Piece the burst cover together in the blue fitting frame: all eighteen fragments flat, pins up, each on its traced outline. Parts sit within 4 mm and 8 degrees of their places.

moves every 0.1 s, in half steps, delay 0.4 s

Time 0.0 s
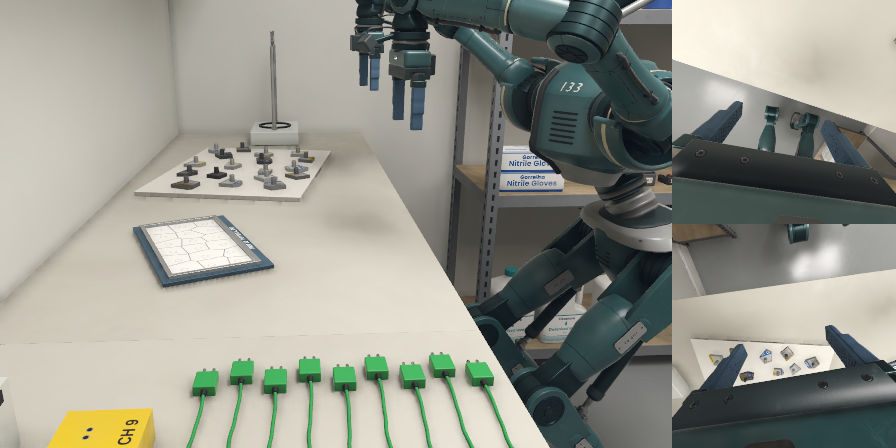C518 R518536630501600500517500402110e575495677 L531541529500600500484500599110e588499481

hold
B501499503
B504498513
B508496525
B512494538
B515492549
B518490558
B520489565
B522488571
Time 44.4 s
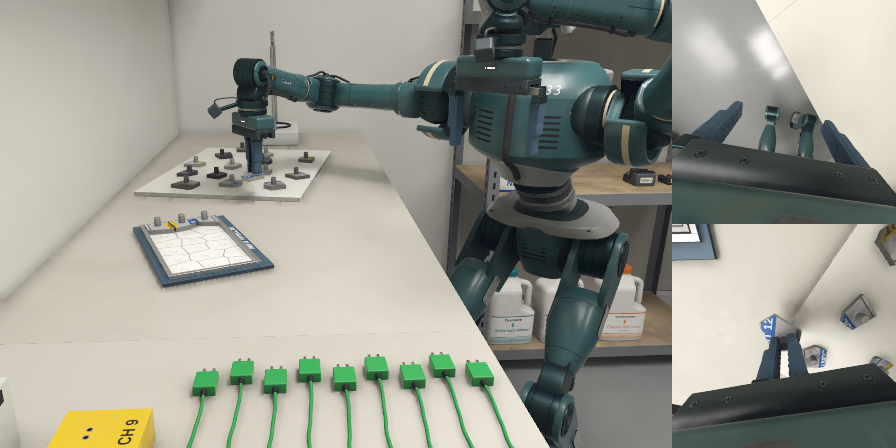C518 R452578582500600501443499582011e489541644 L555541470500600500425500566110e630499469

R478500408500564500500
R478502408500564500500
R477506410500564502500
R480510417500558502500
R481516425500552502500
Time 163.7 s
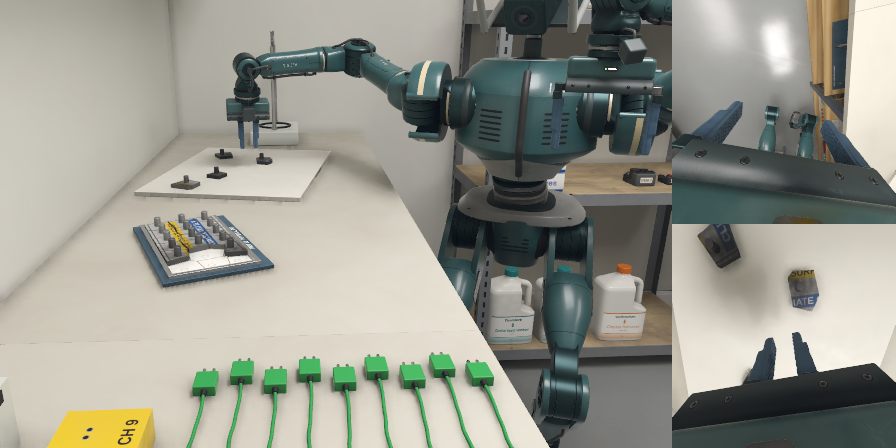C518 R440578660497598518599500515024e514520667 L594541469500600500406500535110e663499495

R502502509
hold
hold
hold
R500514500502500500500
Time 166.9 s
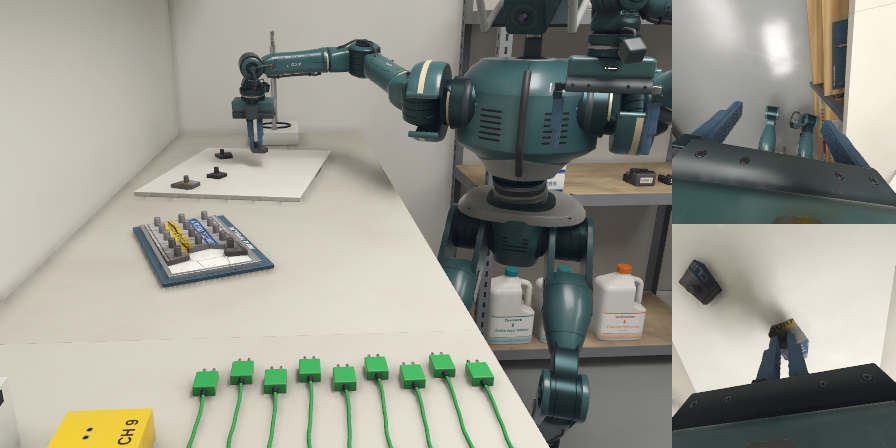C518 R442578661500599515600500501011e516520668 L594541469500600500406500535110e663499495

R494500365500458500500e442508461
R496500367498460500500e437514454
R497500363498460500500e435520447
R499500364500458500500e433524438
R502500367500458500500e434532432
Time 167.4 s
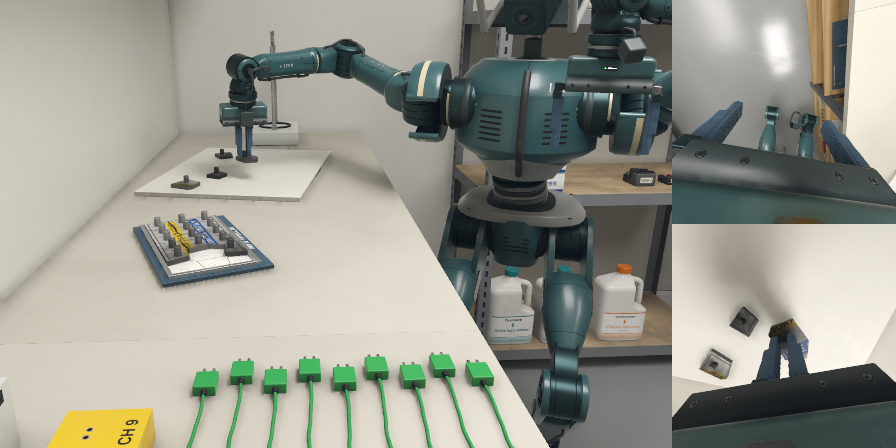C518 R440577625495599514592499538011e504520661 L594541469500600500406500535110e663499495

R503500365498460501500
R503500363498460501500
R505500363500460500500
R504500367500460500500
R505500365500458500500
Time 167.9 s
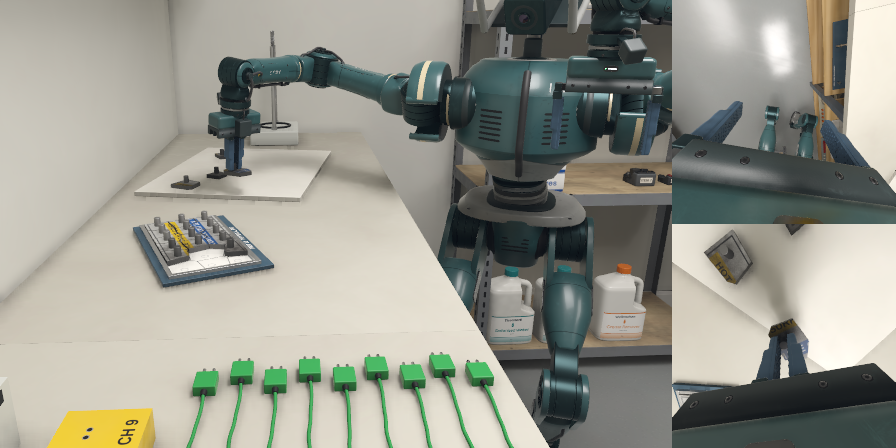C518 R439577589491599511571499571011e486526645 L594541469500600500406500535110e663499495

R505500365500458500500
R505500363500460502500
R506500361500460502500e499526370
R506500361500458502500
R504500367498458501500
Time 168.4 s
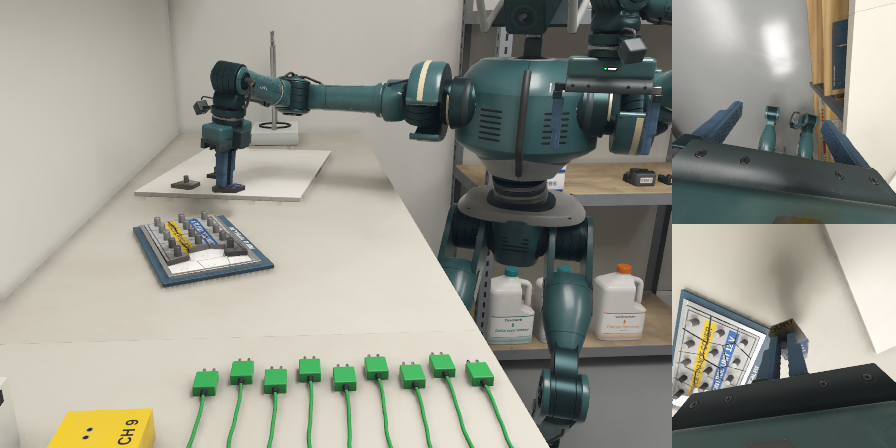C518 R440578552488599506539499592011e471541617 L594541469500600500406500535110e663499495

R504508377498462501500
R500514391500468502500
R499518411500474502500
R498518434498480501500
R498514460498488501500
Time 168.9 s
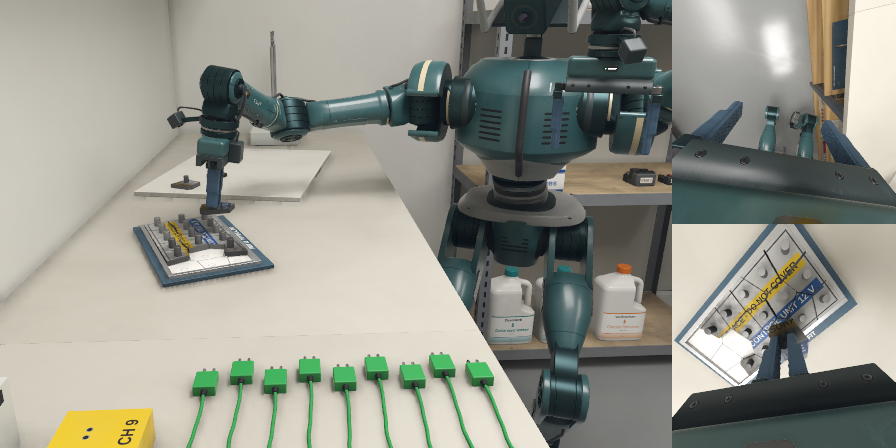C518 R442578515487599501501499600011e472548581 L594541469500600500406500535110e663499495

R497512479500492502500
R499516489
R499522498
R500518500
hold
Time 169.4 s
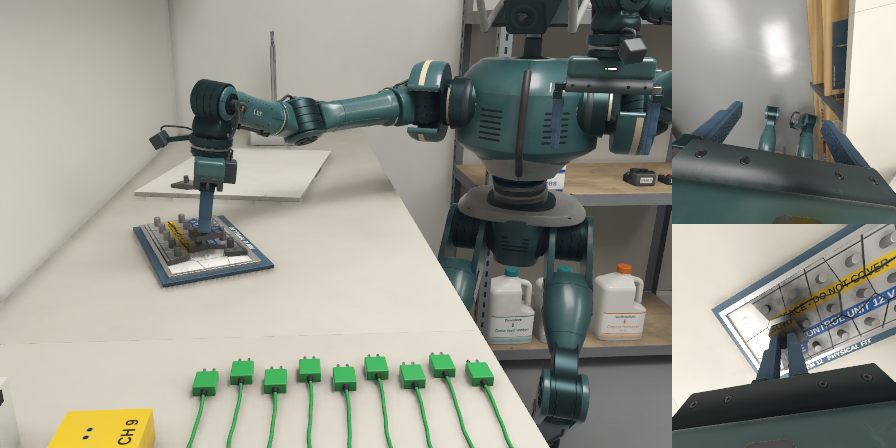C518 R442582494487599498480499598011e480546561 L594541469500600500406500535110e663499495

hold
hold
hold
hold
R498500501
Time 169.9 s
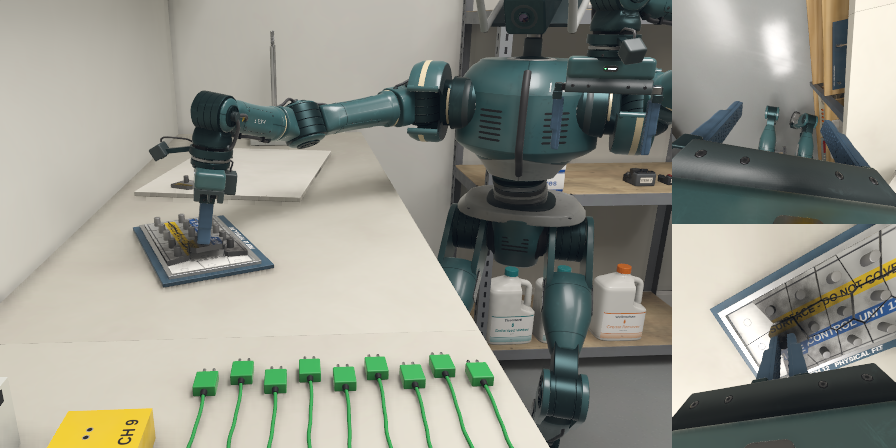C518 R442586492486599497478499597011e481547560 L594541469500600500406500535110e663499495

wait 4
R502504500500500498500
R502508500
R500512498
R500510500
R501510502
R501508502
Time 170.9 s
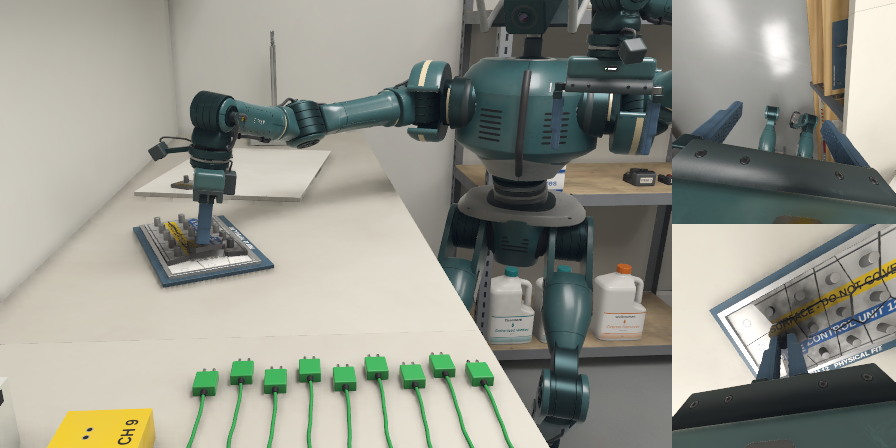C518 R442586492486599497478499597011e481547560 L594541469500600500406500535110e663499495

R500508502
R500506500
R500502500
hold
hold
